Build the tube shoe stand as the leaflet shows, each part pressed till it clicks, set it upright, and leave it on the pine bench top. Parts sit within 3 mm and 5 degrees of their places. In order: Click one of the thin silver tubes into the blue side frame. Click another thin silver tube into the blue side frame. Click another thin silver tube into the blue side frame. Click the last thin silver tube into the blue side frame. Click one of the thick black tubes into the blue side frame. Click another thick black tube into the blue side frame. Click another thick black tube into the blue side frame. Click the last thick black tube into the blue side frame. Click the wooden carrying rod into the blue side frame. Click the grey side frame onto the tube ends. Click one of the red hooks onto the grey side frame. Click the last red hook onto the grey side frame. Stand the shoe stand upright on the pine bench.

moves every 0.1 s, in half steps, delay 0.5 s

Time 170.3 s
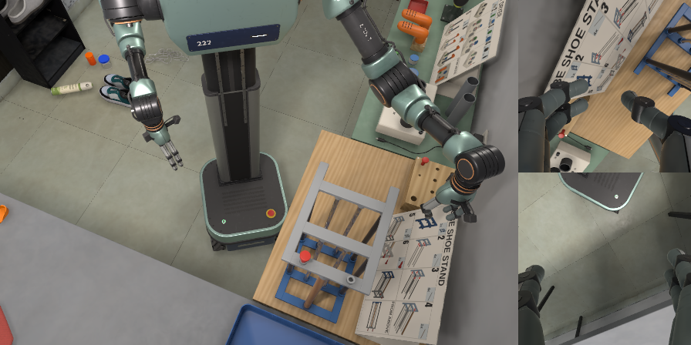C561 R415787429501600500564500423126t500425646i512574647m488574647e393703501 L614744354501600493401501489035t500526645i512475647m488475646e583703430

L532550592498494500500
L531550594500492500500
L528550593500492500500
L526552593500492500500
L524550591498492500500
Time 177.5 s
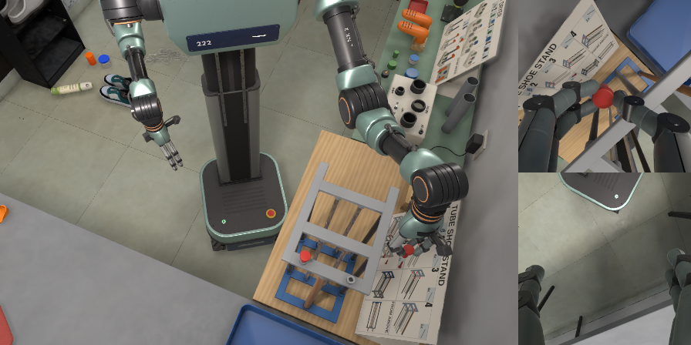C561 R415787429500600500564500423126t500425646i512574647m488574647e393703501 L575711317506598482405500470013t500516645i512486646m488486646e556689399

L440506489507500503500
L465512495
L488508500
hold
L503498504
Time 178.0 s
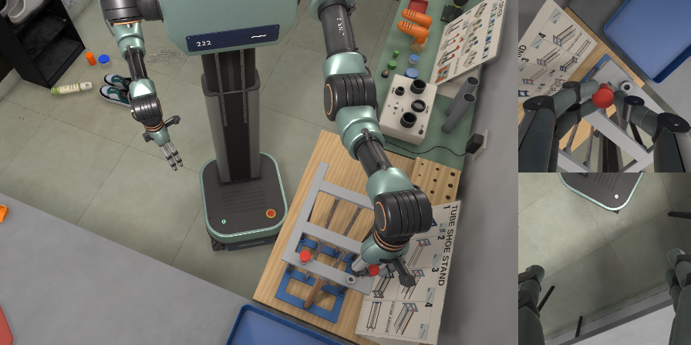C561 R414787429501600500564500423126t500425646i512574647m488574647e393703501 L551704305504599489405501470013t500516645i512486646m488486646e542668388

hold
hold
L501498506
L503498510
L505502507
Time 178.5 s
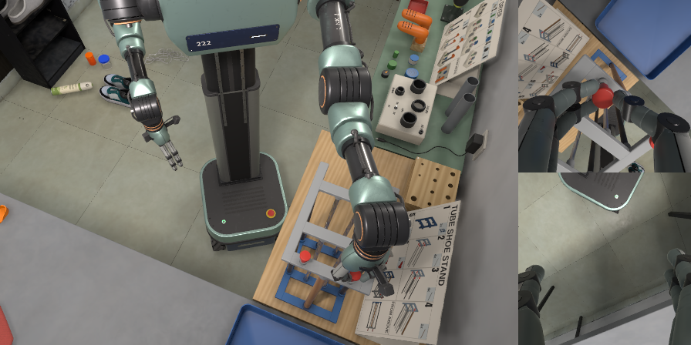C561 R414787429501600500564500423126t500425646i512574647m488574647e393703501 L544706303503600492405500470013t500516645i512486646m488486646e538660387

L503506506
L501508504
L501508504
L500508502
L500510502
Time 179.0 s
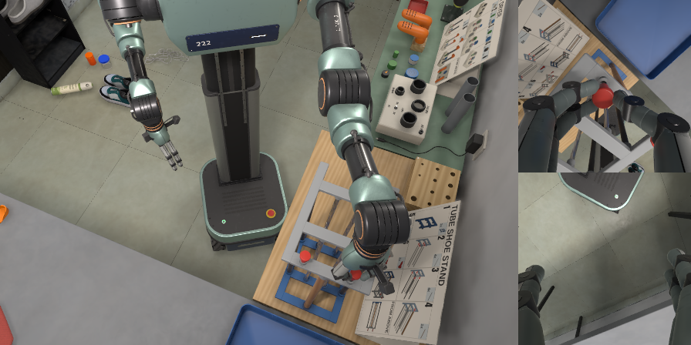C561 R414787429501600500564500423126t500425646i512574647m488574647e393703501 L544706304503600491405500470013t500516645i512486646m488486646e538662387

L501512504
L501514504
L503518504
L503522504
L502524502
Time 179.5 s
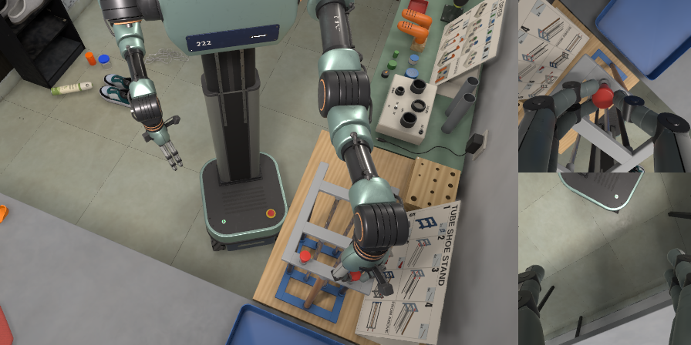C561 R414787429501600500564500423126t500425646i512574647m488574647e393703501 L544709304503600491405500470013t500516645i512486646m488486646e538664387

L503526504
L503524504
L503518504
L503508504
L503498504
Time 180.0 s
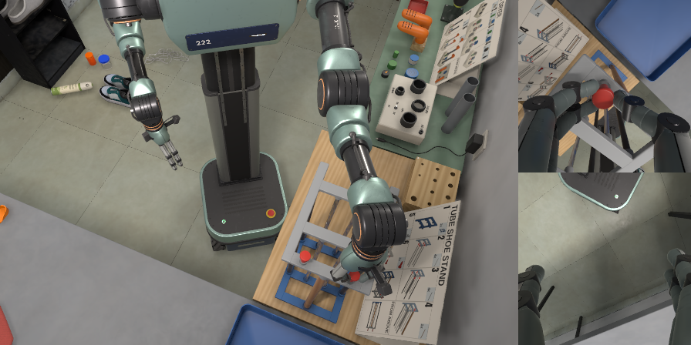C561 R414787429501600500564500423126t500425646i512574647m488574647e393703501 L544710304503599490405500470013t500516645i512486646m488486646e538664387

L503498504
hold
hold
L503498504t500485493i500512495m500512495
L503496504t500495498i500504499m500504499
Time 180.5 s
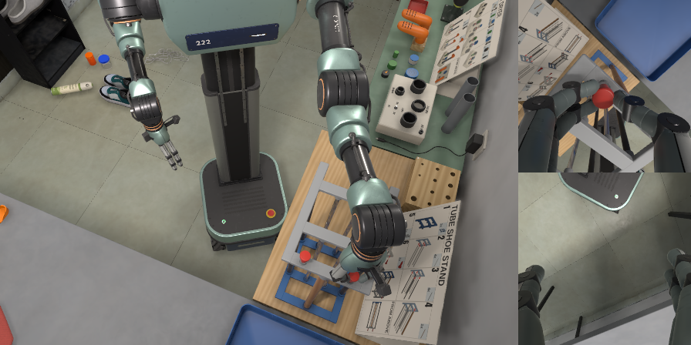C561 R414787429501600500564500423126t500425646i512574647m488574647e393703501 L544711304503600491405500470013t500516645i512486646m488486646e538664387

Lt500501500i500499500m500499500
L501494504t500502500i500498500m500498500
L501482504t500503500i500497500m500497500
L501466504t500503500i500496500m500496500
L500454512500496500500t500507500i500491500m500492500
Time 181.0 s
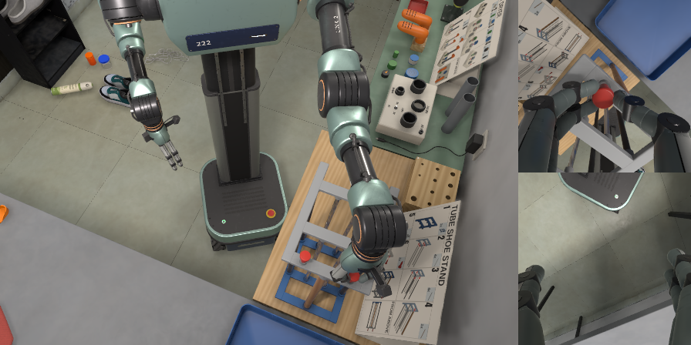C561 R414787429501600500564500423126t500425646i512574647m488574647e393703501 L544711304503600492405500470013t500517645i512486646m488486646e538664387

L501450520500492500500
L505458517500490500500t500504500m500494500
L508468513500492500500
L507482507502494500500
L503492504
